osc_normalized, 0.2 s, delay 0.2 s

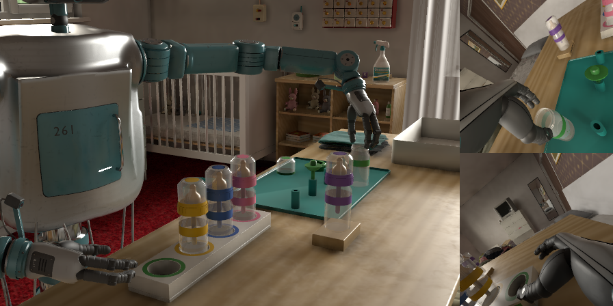R 500 -141 884, 6 96 -26, 100 -6 0, 73, tips 15 3 124, 21 91 126, 4 90 126. L 422 682 934, 0 0 -100, -93 36 0, 56, tips 15 -13 124, 21 -83 125, 4 -84 125. Base. Camera 1260 -578 1291, -71 66 -25, 68 73 -1

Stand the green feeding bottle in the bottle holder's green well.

[0.000, 0.000, 0.000, 0.000, 0.000, 0.000, -0.53, 0.000, 0.000, 0.000, 0.000, 0.000, 0.000, 0.000, 0.000, 0.000, -0.001, 0.001, -0.031, 0.000, 0.000, 0.000, -0.23, 0.000, 0.000, 0.000, 0.000, 0.000, 0.000, 0.000, 0.000, 0.000, 0.000, 0.000, 0.000]
